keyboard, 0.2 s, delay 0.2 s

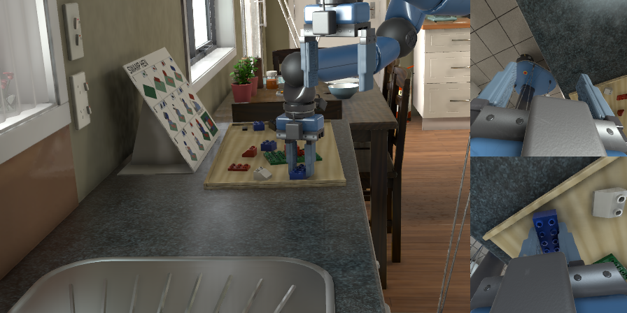R 125 415 1411, 0 100 0, -90 0 44, 30. L 157 167 1064, 0 100 0, -75 0 66, 94. Base. Camera 1342, -1 26 97, 100 6 0

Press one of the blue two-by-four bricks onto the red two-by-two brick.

R> r10 w3 x30
